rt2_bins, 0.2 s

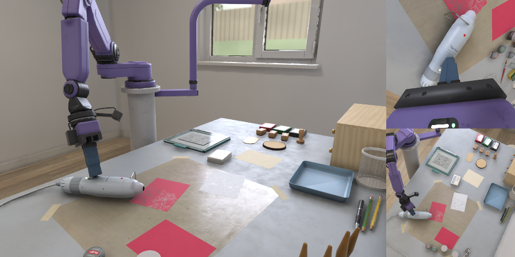R 492 -93 71, 36 20 -91, 80 45 41, 0. Camera 1128 77 365, -95 12 -28, 13 99 0

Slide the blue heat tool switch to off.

0 127 125 128 128 128 128 255
